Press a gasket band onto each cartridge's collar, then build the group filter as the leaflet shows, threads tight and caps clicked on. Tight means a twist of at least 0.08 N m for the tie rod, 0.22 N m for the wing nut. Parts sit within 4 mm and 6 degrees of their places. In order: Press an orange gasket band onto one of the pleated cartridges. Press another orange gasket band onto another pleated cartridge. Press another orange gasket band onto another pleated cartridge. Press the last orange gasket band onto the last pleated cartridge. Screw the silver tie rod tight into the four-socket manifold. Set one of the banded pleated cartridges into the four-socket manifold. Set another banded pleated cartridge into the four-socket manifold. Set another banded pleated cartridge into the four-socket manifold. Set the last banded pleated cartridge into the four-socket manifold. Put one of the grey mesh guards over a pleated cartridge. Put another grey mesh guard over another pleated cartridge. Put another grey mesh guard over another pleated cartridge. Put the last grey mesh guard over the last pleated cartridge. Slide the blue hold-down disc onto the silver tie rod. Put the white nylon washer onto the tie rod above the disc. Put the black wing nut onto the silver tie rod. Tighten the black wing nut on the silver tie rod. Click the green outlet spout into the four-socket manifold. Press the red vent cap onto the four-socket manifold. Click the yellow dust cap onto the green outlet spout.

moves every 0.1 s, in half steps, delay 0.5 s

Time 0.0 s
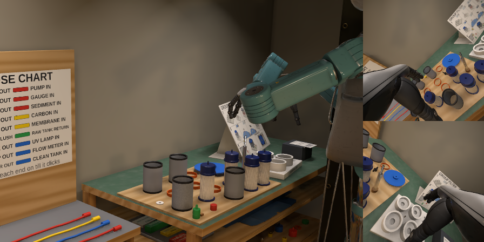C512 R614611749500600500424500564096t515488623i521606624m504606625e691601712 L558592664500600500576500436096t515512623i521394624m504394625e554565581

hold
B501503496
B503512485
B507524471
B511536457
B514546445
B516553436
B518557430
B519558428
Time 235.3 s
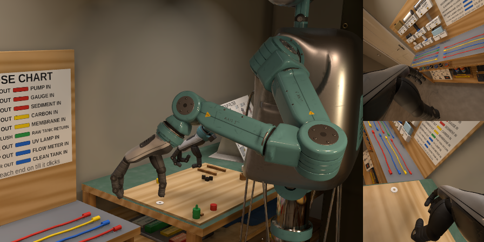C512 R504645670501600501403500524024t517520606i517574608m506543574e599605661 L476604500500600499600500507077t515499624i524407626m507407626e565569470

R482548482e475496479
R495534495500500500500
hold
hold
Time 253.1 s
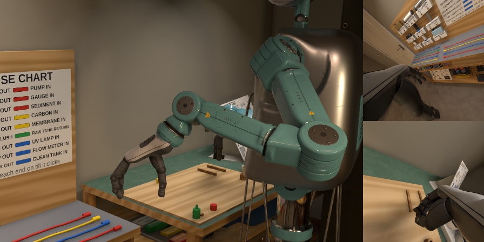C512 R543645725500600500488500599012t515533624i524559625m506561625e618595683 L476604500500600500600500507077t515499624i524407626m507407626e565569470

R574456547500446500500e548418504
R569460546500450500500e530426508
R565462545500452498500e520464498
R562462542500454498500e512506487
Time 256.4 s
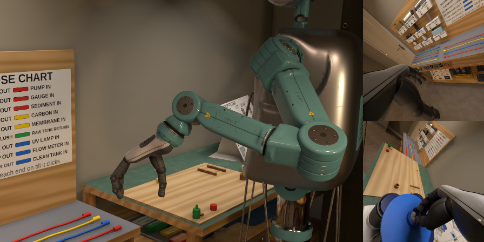C512 R604617763498600505402499483012t516533624i523560625m507560625e647556702 L476604500500600499600500507077t515499624i524407626m507407626e565569470

R498500502493500497500t500504499i500498500m500498499
R497498503489500496500t500501500i500501500m500500501
R497498503t500499500m500501500
R498498502t500499500i500502500m500502500
Rt500499500i500503500m500503500
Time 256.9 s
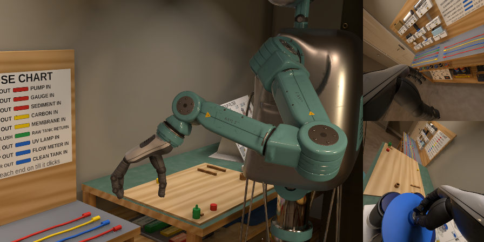C512 R604618763498600505402499483012t516533624i523559625m507560625e646557702 L476604500500600499600500507077t515499624i524407626m507407626e565569470

Rt500498500i500503500m500503500
Rt499491500i500509500m500508500
Rt499486499i500513500m500513499
Rt499487500i500514500m500513500
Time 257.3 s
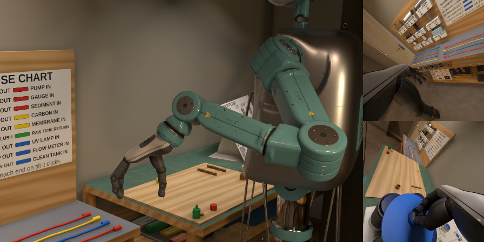C512 R604618763500600500402500483015t516531625i524560625m507561626e644555704 L476604500500600499600500507077t515499624i524407626m507407626e565569470

hold
Rt500497500
hold
hold
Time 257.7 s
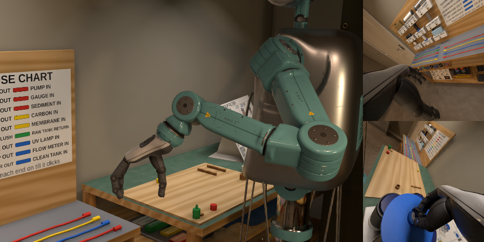C512 R604618763500600500402500483022t516528625i524565625m507565626e643555705 L476604500500600499600500507077t515499624i524407626m507407626e565569470

hold
R485498477
R470494457e534502478
R460494460
R456496477
R451500500498500500500
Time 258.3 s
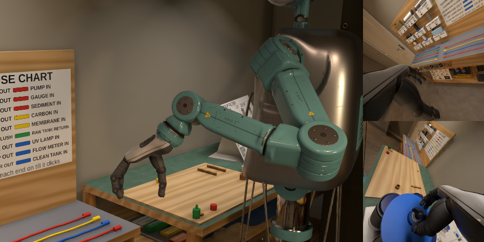C512 R604618763500600500402500483048t515515624i524578625m507578626e643555705 L476604500500600499600500507077t515499624i524407626m507407626e565569470

R454500522
R470500539t501504500
R492498549t499505500
R517498548
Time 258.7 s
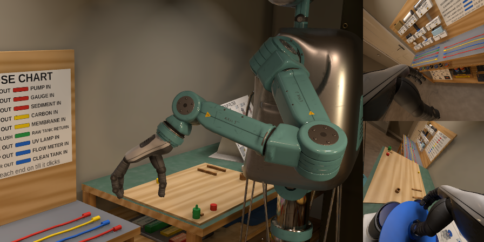C512 R600617758500600500402500482048t515515624i524578625m507578626e648556701 L476604500500600499600500507077t515499624i524407626m507407626e565569470

R537500537t497502500
R548504514
R549504491t497498500
R538504469t498496500e551496472
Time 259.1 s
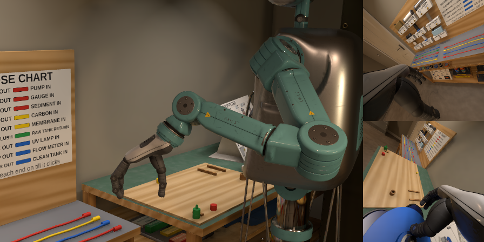C512 R590617760500600499402500483050t517513625i524578625m507578626e642554706 L476604500500600499600500507077t515499624i524407626m507407626e565569470

R523502454t500495500e560498466
R500500451t501494500e552502466
R478498456t503495500e535504474
R461498472t504498500
